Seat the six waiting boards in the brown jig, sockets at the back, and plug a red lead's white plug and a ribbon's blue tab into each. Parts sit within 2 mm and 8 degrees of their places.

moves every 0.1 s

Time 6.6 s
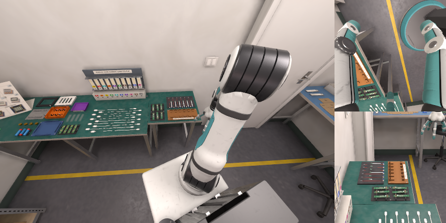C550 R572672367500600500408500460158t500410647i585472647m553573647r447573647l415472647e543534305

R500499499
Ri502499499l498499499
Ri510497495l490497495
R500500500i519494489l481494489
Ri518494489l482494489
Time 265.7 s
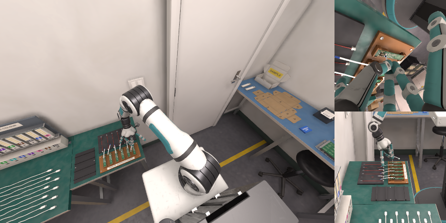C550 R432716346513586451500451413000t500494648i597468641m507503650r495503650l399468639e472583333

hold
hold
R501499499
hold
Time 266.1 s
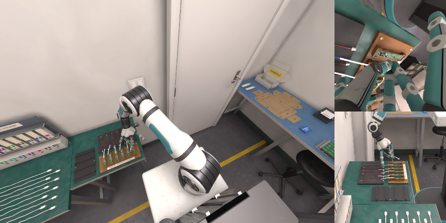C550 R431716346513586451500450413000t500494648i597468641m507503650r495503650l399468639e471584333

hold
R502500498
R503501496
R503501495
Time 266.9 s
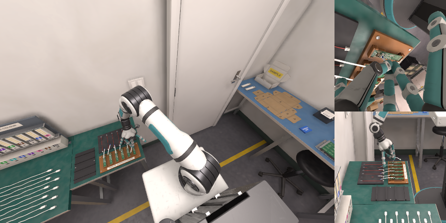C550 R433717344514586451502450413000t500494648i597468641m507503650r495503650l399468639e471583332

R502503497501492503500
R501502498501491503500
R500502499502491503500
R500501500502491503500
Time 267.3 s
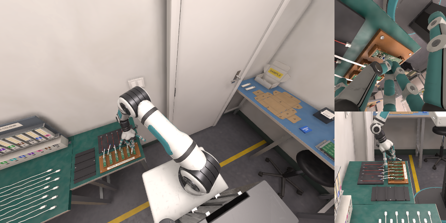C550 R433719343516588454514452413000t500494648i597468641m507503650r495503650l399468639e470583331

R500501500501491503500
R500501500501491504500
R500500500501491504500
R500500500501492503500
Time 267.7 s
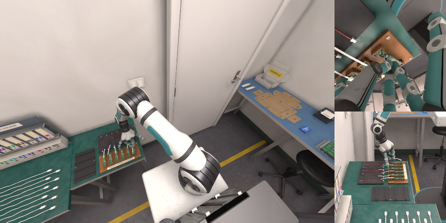C550 R432720344517589459530455416000t500494648i597468641m507503650r495503650l399468639e469583330

R500500500501492503500
R501500500500495502500
hold
hold
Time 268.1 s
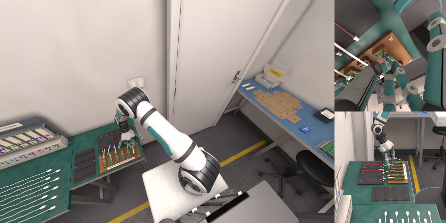C550 R432720344518590460536456418000t500494648i597468641m507503650r495503650l399468639e469583329

hold
hold
hold
hold
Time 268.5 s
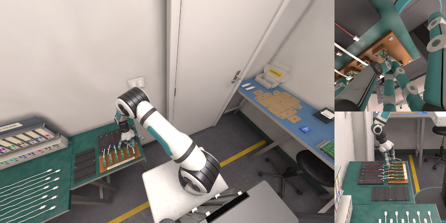C550 R432720344518590460536456418000t500494648i597468641m507503650r495503650l399468639e469583329

hold
hold
R501500500
R501502500
R501503499
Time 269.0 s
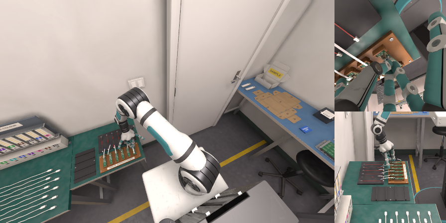C550 R432721344518590460536456418000t500494648i597468641m507503650r495503650l399468639e469583330

R501503499
R501504499
R501504499r507494496
R501504499
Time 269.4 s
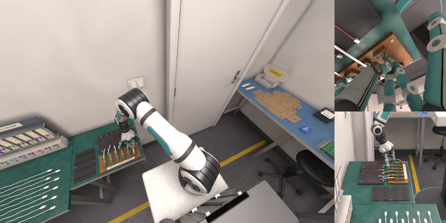C550 R432721344518590460536456418000t500496647i597468641m507504651r494504650l399468639e468584330

hold
hold
hold
hold
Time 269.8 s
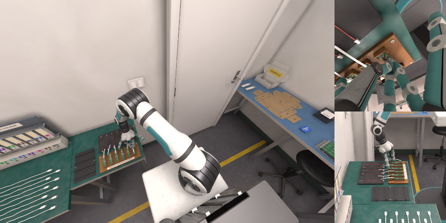C550 R431722344518590460536456418000t500497646i597468641m507505651r494505651l399468639e468584330

R502500498
R502497498
R502495497t500506497
R502494496
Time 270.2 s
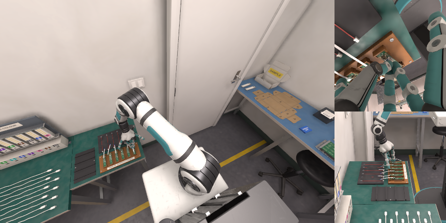C550 R432721344518590460536456418000t500495647i597468641m507504651r494504650l399468639e469583329

R503494495
R504496494501500501500i500500499
R504498495503500502500t500502498i504499497m494497498r504498498l497499497
R503497496505500502500t500493499i511497492m500505498r499505498l492497493
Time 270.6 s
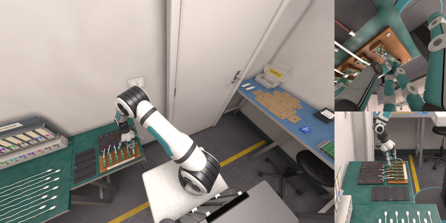C550 R433719342517591462537458417000t500495648i598468640m507504651r494504650l399468639e469580328

R502497497506500502500t500486500i512496491m503510497r497508496l490496492
R502497497506500503500t500497500i510497492m497502497r500504498l491497492
Rt500502500i507498494m498502497r501503497
Rt500501499m500502498r500502498
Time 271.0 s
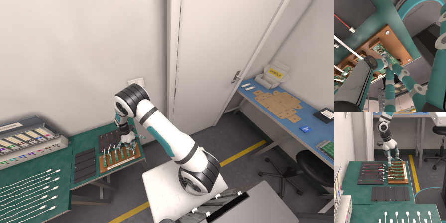C550 R433719341514594468538466414008t500487647i609464632m507509648r493509648l389464631e470575325

Rt500495500m503505499r497505499l496499496
Rt500491500m505508500r495508500l496499496
Rt500489500m506509500r494509501
Rm505507500l496498496
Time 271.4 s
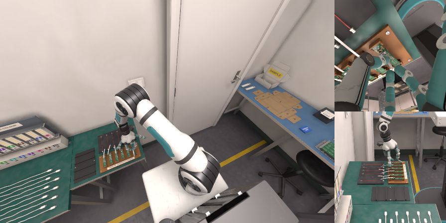C550 R433719341514594468538466414021t500481647i612464629m511515646r489515646l391465632e470575325

Rl496498496
hold
Rr499501500
hold
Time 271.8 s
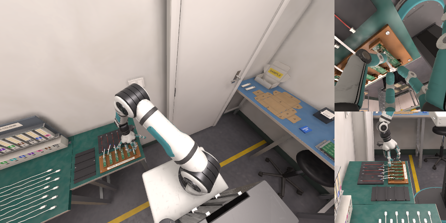C550 R433719341514594468538466414031t500476647i612464629m514519646r486519647l389464631e470575325

R502498499503500501500
R502496498506500502500
R502495497506500503500
R502495497506500503500
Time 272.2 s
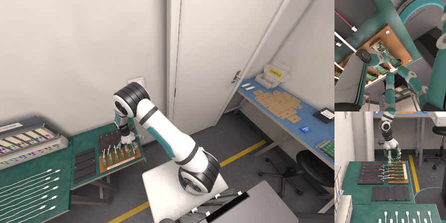C550 R433718340511596475539472412031t500476647i612464629m514519646r486519647l389464631e471572323

R502491498506500503500
R501487499506500503500
R501485499506500503500
R498487501508500503500t500502500m499499500r502498500
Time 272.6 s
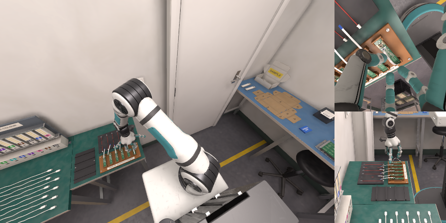C550 R433713340507598484540482410032t500476647i612464629m514519646r486519647l389464631e474565319

R486493512513501505500t500505500m497496500r503496500
R474499523518501508500r503496500
R471503524519501508500t500501500m500499500r501499500l499500499
R474505521517502507500t500504498i498500502m498497498r503496498l500501500
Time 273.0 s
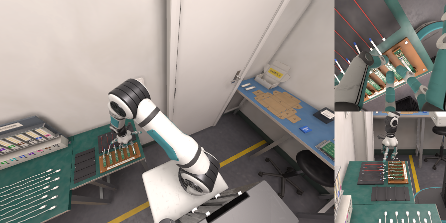C550 R423712349497600508539508408023t500481647i612464629m512516647r488516647l389464631e472564315

R479508517514501506500t500501500i501500500m500499500r501499500l498500498
R486513511509500504500t500503499i499500501m498497499r502497499l499499498
R493515505505500503500t500503499i494502505r502498499l501500500
R499508502i494502505l502500502
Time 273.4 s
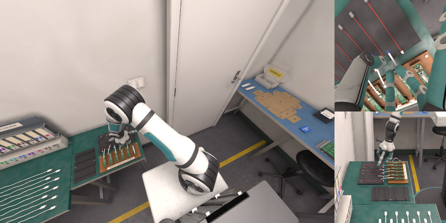C550 R416718355491597522537524410017t500484645i611464631m510514646r490513646l392465634e467569315

R501501501t500498501i502499498m500501501r499502501l498499498
Rl496499496
Rl495498495
Rl495499496
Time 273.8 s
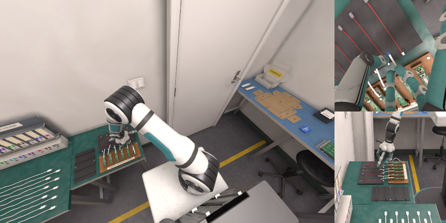C550 R416718355491597522537524410020t500482646i612464630m510515646r490514647l391464632e467570315

hold
hold
R502499500
hold
hold
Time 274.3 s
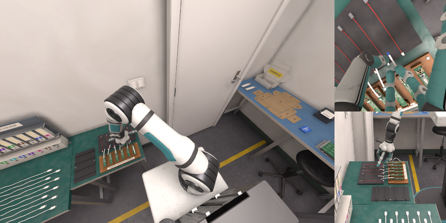C550 R416718355491597522537524410020t500482646i612463629m510515647r490515647l387464629e467570315

R501505499
R502511498
R502513498500501500500
R501512499
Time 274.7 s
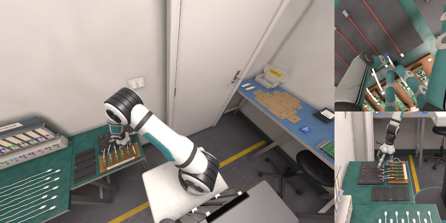C550 R417723355491597522536524410020t500482646i612463629m510515647r490515647l387464629e466573316

R501511499500500500500
R502508499
R502504499
R502501500
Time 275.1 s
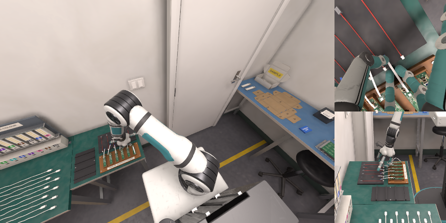C550 R417727355491597522536524410020t500482646i612463629m510515646r489514647l387464629e464576317

hold
Rm501500500
Rt500501500m500498500r502499500
Rt500504500m499497500r503498500
Rt500503499i499501501m499498499r503498499l501500501
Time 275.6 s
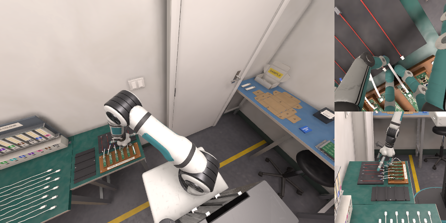C550 R417727355491597522536524410016t500484646i612463629m509513646r490512647l387464629e464576317

Rt500504498i495502504m498497498r503497498l504501503
Rt500503498i494502505m498497498r503497498l506502505
Ri494502505r502498499l506502505
Ri495501504l506502505
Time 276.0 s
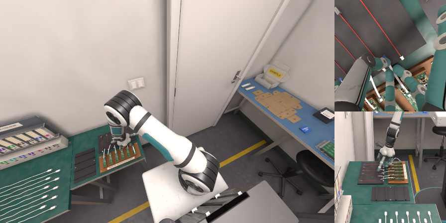C550 R417727355491597522536524410009t500487644i606466635m508510645r493509645l393465634e464576317

Rt500497502i506498495m501502502r499502502l495498495
Rr499502501
Rt500501500i503499498m499499500r501499499l497499497
R501498499t500503499i494502505r502498499l504501503
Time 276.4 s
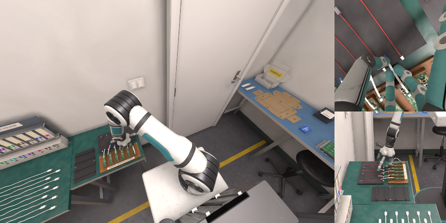C550 R417727355491597522536524410011t500486645i611464631m508511646r492510645l390464631e464576317

R501495499t500500501i501500499m500500501r500501501l498499499
R501492499t500499500m499500500r500501500l497499498
R501491500t500502499i499500500m498498499r501499499l501501501
R502492500i494502505m498497498r502498499l504502504
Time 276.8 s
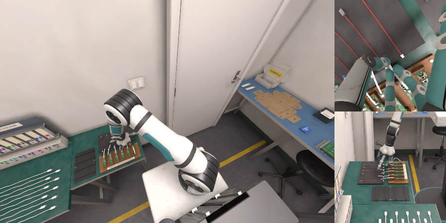C550 R416724355491597522536524410010t500487645i610464631m507511646r493510645l389464631e465574316

R502493499t500503499l505502504
R501495499i495502504l502500502
R501496499i494502504l502500501
R501495499i494502504l504501503
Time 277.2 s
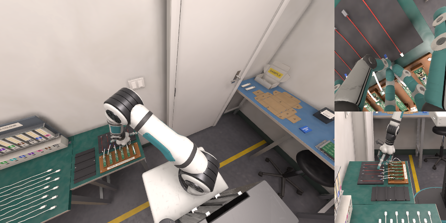C550 R417722355491597522536524410006t500490644i602467638m507509645r494508645l395466636e466572316

R502495498i495501503
R502495498i497501502l504501503
R501494499
R501493500
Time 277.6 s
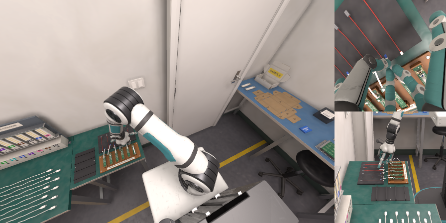C550 R417720354491597522536524410006t500490644i598468640m507509645r494508645l399467639e466571315

R501493500
R502494499
R502496499
hold
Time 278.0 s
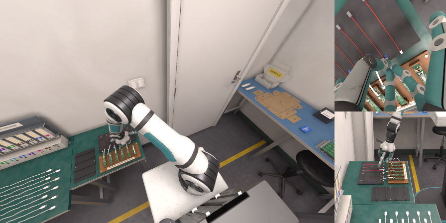C550 R417718354491597522536524410006t500490644i598468640m507509645r494508645l399467639e467569315

hold
hold
Rt500499501i503499498m499500500r500501500l497499498
Rt500498502i510497493m500501501r499502501l492498493
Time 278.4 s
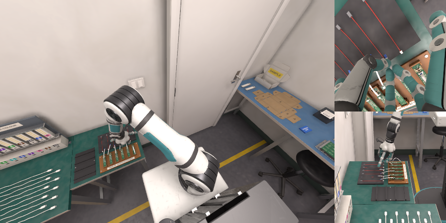C550 R417718354491597522536524410006t500489645i599468639m507509645r493509645l397466638e467569315

Rt500497502i512496491m501502501r498503501l489497491
Ri510497492m501502501l492498493
Ri507498494l494498495
hold
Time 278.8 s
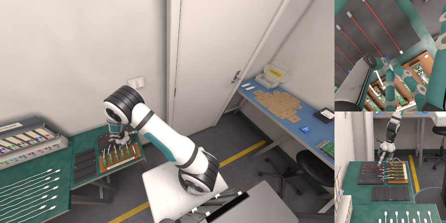C550 R417718354491597522536524410011t500486647i611464630m508511646r492511646l388464630e467569315

hold
hold
Rt500501500
Rt500504500m498497500r502498500
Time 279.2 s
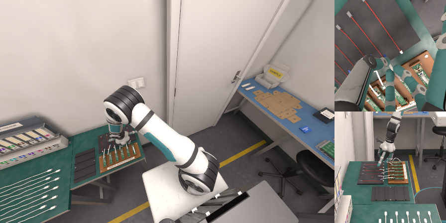C550 R417718354491597522536524410011t500487647i613464629m508511647r492511646l387463629e467569315

Rt500505500m497496500r502497500
Rt500505500r503497500
Rt500505500m496496500r503497500
Rt500505500m496495502r503496500
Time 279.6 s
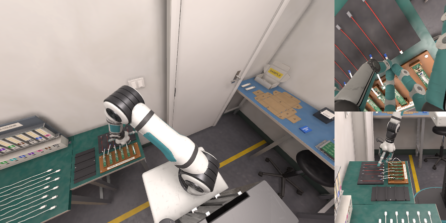C550 R417718354491597522536524410003t500492647i613464629m506508647r493508647l387463629e467569315

Rt500505500m495494501r504496501
Rt500506501m494493499r505495502
Rm494493497r506493500
Rt500506498r506493497
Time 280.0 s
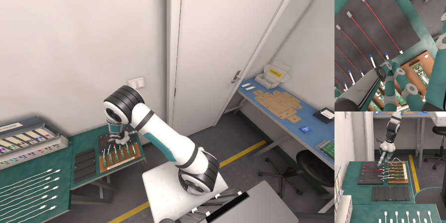C550 R417718354491597522536524410000t500494650i613464629m506506651r494506651l387463629e467569315

Rt500508496i500500501m495495497r505494497l501500501
Rt500511495i496501504m493493496r507493496l503501503
Ri494502505l506502505
Ri494502505l506502505
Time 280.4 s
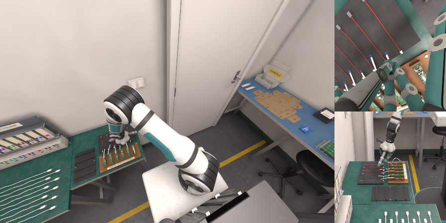C550 R417718354491597522536524410000t500495650i607465634m506505651r494505651l391465633e467569315

Ri496501503l505502504
Rl506502505
Ri501499499l506502505
hold
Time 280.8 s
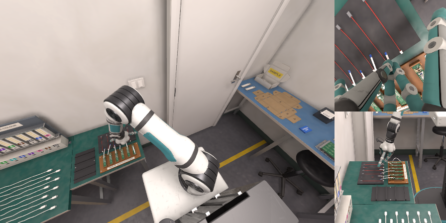C550 R417718354491597522536524410000t500495650i602467639m506505651r494505651l397467637e467569315

Rl501500501
Rl499500499
Rl498499498
hold
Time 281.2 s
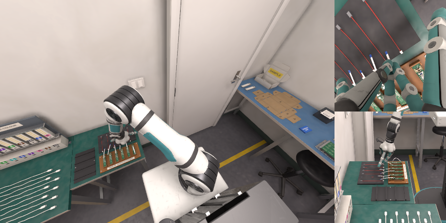C550 R417718354491597522536524410000t500495650i601467639m506505651r494505651l399467639e467569315

hold
hold
hold
hold
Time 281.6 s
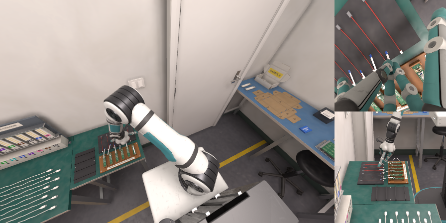C550 R417718354491597522536524410000t500495650i602467639m506505651r495505651l401468640e467569315

hold
hold
hold
hold
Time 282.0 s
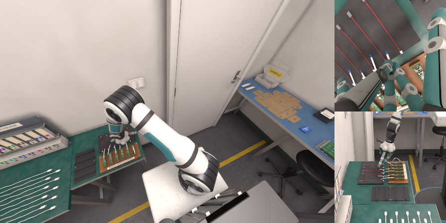C550 R417718354491597522536524410000t500495650i602467639m506505651r494505651l401468640e467569315

hold
hold
hold
hold
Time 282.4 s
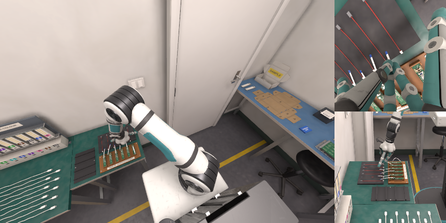C550 R417718354491597522536524410000t500495650i602467639m506505651r494505651l401468640e467569315

hold
hold
hold
hold
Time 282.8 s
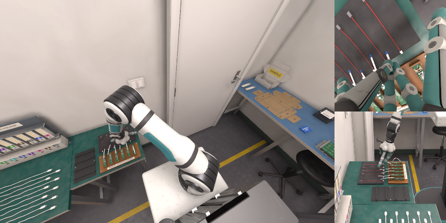C550 R417718354491597522536524410000t500495650i602467639m506505651r494505651l401468640e467569315

hold
hold
hold
hold
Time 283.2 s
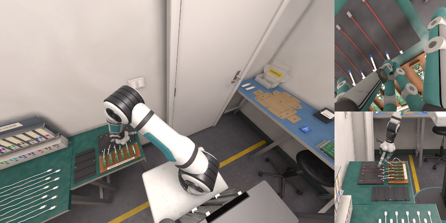C550 R417718354491597522536524410000t500495650i602467639m506505651r494505651l401468640e467569315

hold
hold
Ri502500498
hold
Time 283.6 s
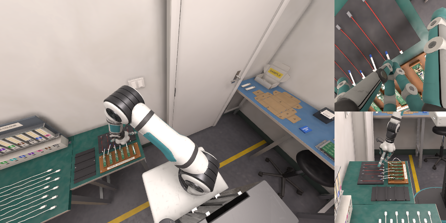C550 R417718354491597522536524410000t500495650i601467639m506505651r494505651l401468640e467569315

hold
hold
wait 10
R502491498497500498500
R503484496494500497500
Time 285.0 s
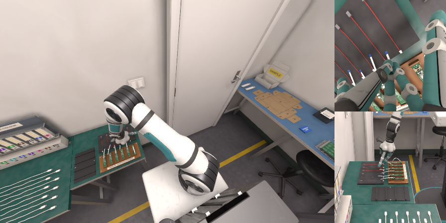C550 R417717354492598521536522409000t500495650i599468640m506505651r494505651l401468640e468568314

R503486496489499495500
R502493497485498493500
R500496498482499492500
R501496499480499491500
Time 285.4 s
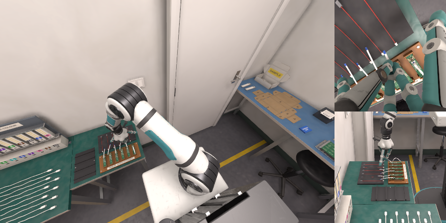C550 R418713352502600500539499408000t500495650i599468640m506505651r494505651l401468640e469570318

R501496499478498491500
R501497498478498490500
R502497497479499490500
R503498495481499490500
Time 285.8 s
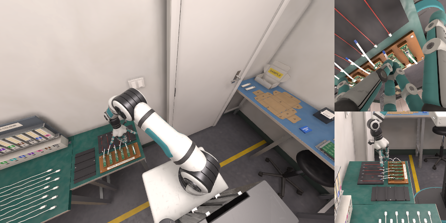C550 R418712350517593468538464415000t500495650i599468640m506505651r494505651l401468640e467582326

R505499494484499492500
R506500491490500495500
R508501488495500498500
R508502486
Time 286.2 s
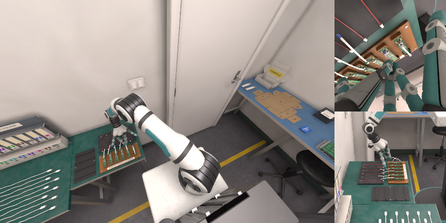C550 R420712346525585453535447423000t500495650i599468640m506505651r494505651l401468640e465590329

R507501489
R504500495
hold
R501499500
